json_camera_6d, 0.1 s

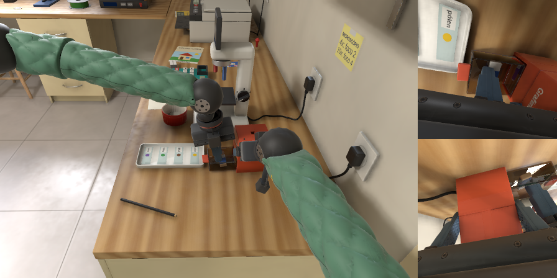R 124 34 763, -9 6 99, -99 5 -9, 90. L 27 52 806, 17 75 64, 98 -20 -3, 0. Camera 583, 2 -77 -64
{"right": {"position": [0.124, 0.034, 0.763], "rotation": [0.055, 0.997, -0.059, -0.995, 0.049, -0.089], "gripper": 0.090}, "left": {"position": [0.027, 0.052, 0.806], "rotation": [-0.100, -0.632, 0.768, 0.980, -0.196, -0.034], "gripper": 0.000}}

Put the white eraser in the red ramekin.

{"right": {"position": [0.124, 0.034, 0.763], "rotation": [0.054, 0.997, -0.059, -0.995, 0.048, -0.091], "gripper": 0.080}, "left": {"position": [0.023, 0.053, 0.806], "rotation": [-0.100, -0.631, 0.769, 0.981, -0.191, -0.030], "gripper": 0.000}}
